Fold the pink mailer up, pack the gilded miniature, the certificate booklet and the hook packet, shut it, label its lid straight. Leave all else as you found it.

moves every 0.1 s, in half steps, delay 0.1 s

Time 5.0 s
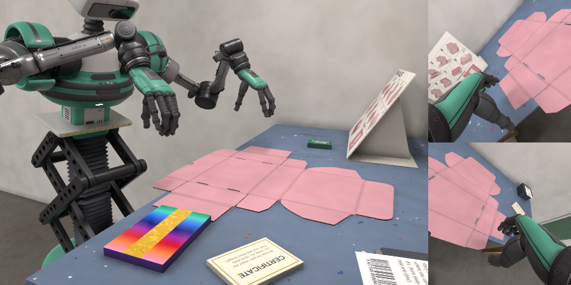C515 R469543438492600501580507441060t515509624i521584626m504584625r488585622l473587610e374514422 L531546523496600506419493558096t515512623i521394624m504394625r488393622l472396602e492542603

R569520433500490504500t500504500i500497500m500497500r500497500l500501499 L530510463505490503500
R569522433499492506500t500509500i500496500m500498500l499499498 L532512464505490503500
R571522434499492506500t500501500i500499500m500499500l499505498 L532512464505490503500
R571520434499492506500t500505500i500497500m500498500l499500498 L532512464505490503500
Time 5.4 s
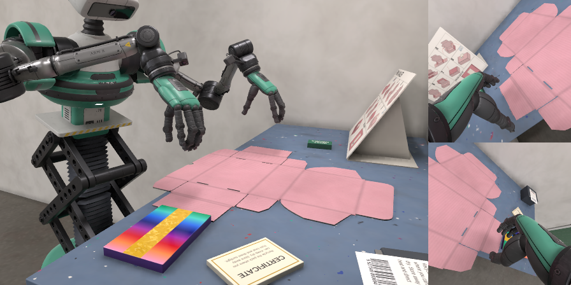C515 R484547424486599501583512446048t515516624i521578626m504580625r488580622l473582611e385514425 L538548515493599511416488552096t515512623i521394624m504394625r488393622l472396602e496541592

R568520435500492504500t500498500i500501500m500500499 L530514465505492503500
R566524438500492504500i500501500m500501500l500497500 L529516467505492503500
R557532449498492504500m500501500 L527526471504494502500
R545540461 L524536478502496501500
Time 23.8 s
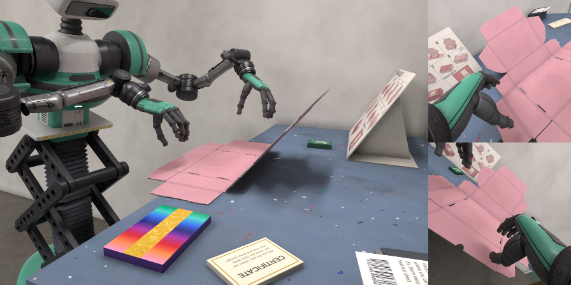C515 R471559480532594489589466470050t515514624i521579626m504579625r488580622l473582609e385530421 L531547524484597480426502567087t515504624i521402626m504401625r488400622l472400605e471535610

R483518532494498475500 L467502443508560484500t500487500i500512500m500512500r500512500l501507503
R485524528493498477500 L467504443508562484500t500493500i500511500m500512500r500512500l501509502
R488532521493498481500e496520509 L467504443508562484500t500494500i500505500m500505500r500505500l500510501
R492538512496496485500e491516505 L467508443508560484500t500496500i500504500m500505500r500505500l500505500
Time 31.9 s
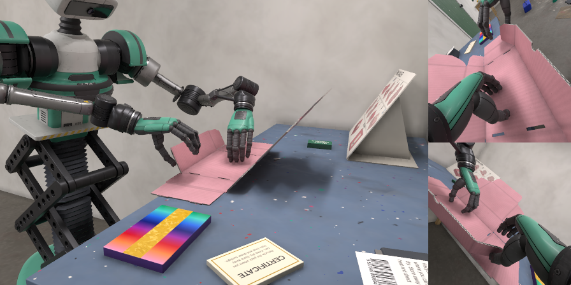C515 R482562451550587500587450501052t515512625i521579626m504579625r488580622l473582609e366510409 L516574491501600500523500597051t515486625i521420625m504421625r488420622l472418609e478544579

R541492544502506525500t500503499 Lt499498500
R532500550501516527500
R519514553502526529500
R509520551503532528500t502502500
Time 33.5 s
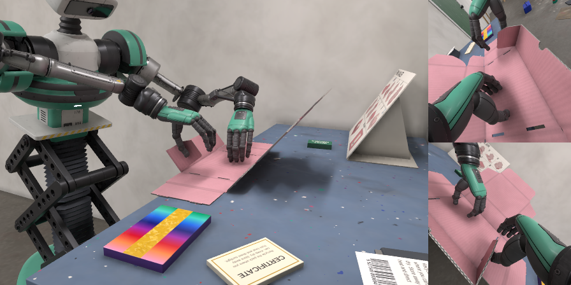C515 R488561457534594499594466496050t516514624i521579626m504579625r488580622l473582609e381499414 L516574491501600499523500597051t515486624i521420626m504421625r488420622l472418609e478544580

R498512420514514513500 Li501500500
R512516413518528528500
R527518413521534536500 Lt499496501
R539520417521532541500
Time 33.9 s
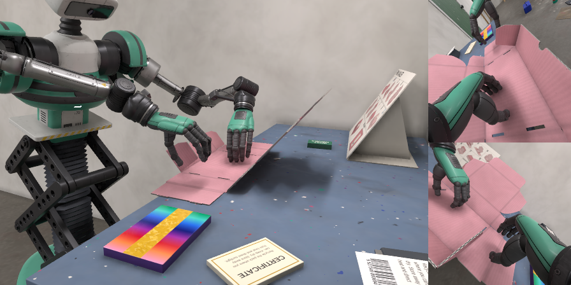C515 R487563440528596504595473485050t516514624i521579626m504579625r488580622l473582609e375495412 L516574491501600499523500597051t515486624i521420625m504421625r488420622l472418609e478545580

R558522428520524538500
R572526441517516534500
R576528460515510529500 Lt499496500
R570526478513506524500
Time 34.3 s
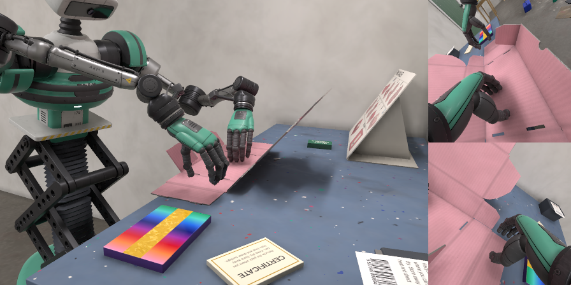C515 R496567425503599515594502466050t515514624i521579626m504579625r488580622l473582609e391494420 L516574491501600500523499597050t515486625i521420625m504421625r488420622l472418609e478545579

R558522503509504518500 Lt499496500
R547514531506502511500 Li500501500
R534508540e539508545
R521504534e519494525
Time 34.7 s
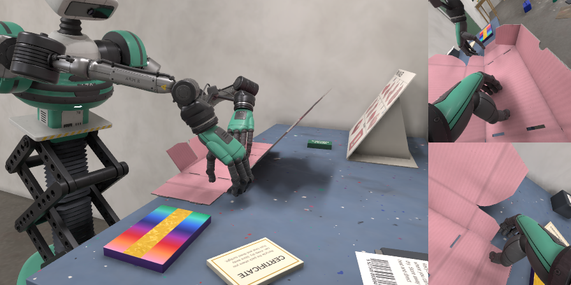C515 R507570424491597522592517464050t515514624i521579626m504579625r488580622l473582609e407504433 L516574491501600500523500597051t515486625i521420625m504421625r488420622l472418609e478545579

R513502519
hold
hold
hold
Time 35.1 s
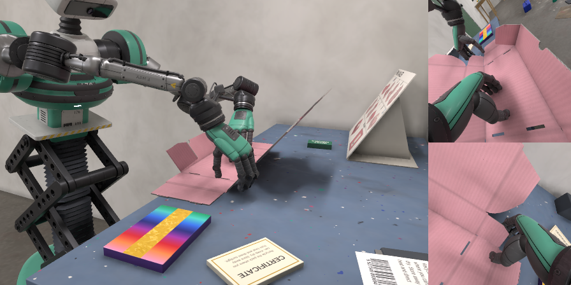C515 R510570431490597523592518464050t515514624i521579626m504579625r488580622l473582609e410503437 L516574491501600500523499597051t515486625i521420625m504421625r488420622l472418609e478544579

R503504499 Li501502500
R497498501
R489492506497502496500 Lt499496499
R478486514493502492500
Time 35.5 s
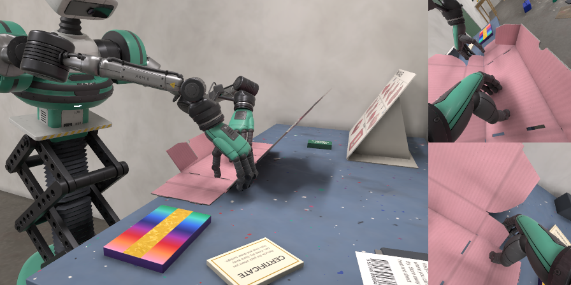C515 R509570431491597522592517464050t515514624i521579626m504579625r488580622l473582609e409503436 L516574491501600500523499597051t515486625i521420625m504421625r488420622l472418609e478544579

R469482523489502490500
R468480536488502488500 Lt499495500i500502501
R472482546486502487500i501499500
R482488553487502490500e490444507
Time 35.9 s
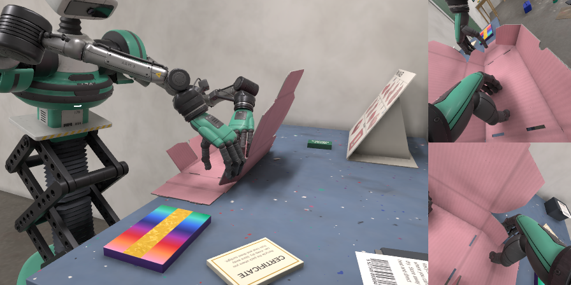C515 R503565436500599514592506461050t515514624i520580626m504579625r488580622l473582609e401492428 L516574491501600500523500597051t515487624i521421625m504421625r488420622l472418609e478544580

R498492556487500494500 Lt499494500
R512500559489500495500e520488523
R523510555487500494500e527512522
R532518546486500491500e528526520 Lt499494500i500502500
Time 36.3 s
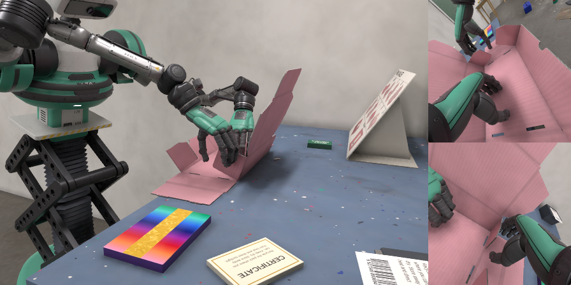C515 R502563446505600505592497460050t515514624i521579626m504579625r488580622l473582609e401484431 L516574491501600499523501597051t515487624i521421626m504421625r488420622l472418609e477544580

R539524540487500490500e530538521
R537530529487500490500e527546517 Lt499493501
R534528518489500490500e522544515
R524522509494500493500i500500499e513538506
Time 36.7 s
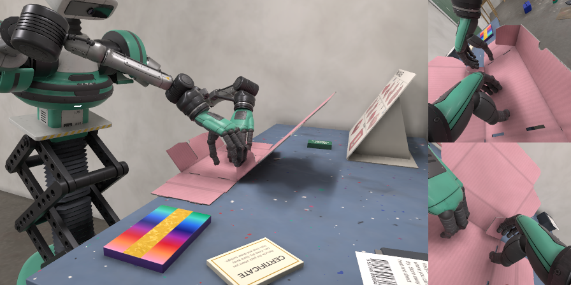C515 R510568455513599494591485461050t515514624i521578625m504579625r488580622l473582609e407491435 L516574491501600500523500597050t515486624i521420626m504421625r488420622l472418609e478545580

R514512502497500496500e504526500
R504504497502500501500i500501500e498512495
R493494490505500504500i500502500e489502486 Li501503500
R479484479509500509500
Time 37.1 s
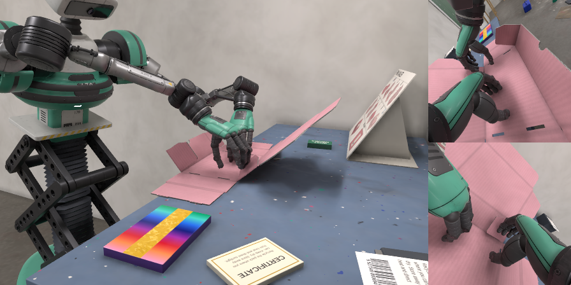C515 R511569456516599493591483461049t515514624i521578625m504579625r488580622l473582609e409496435 L516574491501600500523499597050t515486625i521420626m504421625r488420622l472418609e478544579

R469480468512500512500i500502500
R468480456514500513500 Lt499494499
R469486448515498511500i500501501
R472482443513492506500i500500501
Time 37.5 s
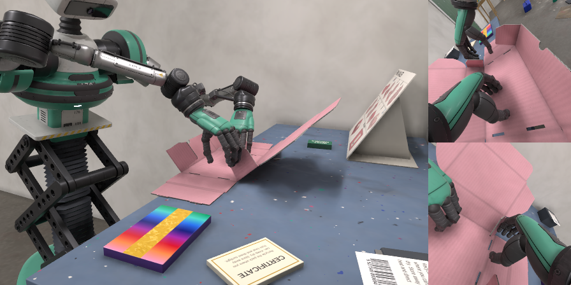C515 R504565449508600502591494460050t515514624i521580625m504579625r488580622l473582609e402494429 L516574491501600500523500597050t515486625i521420626m504421625r488420622l472418609e478544579

R476478442508486502500
R478466452502476496500i500499500e450488466
R478456467499468493500e446482468
R482460478499472493500 Li500504500
